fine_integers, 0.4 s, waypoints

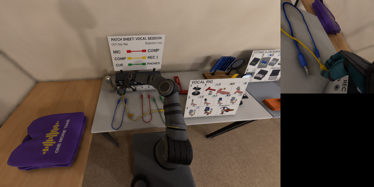R 531 266 41, 14 3 -99, -20 98 0, 10, tips 13 29 103, 17 52 104, 4 52 105. Base. Head -5 52. Camera 15 153 700, 61 -5 -79, -9 -100 0
53144,26567,4085,-3087,29879,198,995,1330,2947,10314,1694,5204,10430,351,5199,10474,0,0,0,-854,9090

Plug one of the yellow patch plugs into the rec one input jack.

52750,26567,5039,-3098,29901,193,0,1430,4018,9975,1677,4383,10164,371,4702,10286,-4,15,0,-852,9090
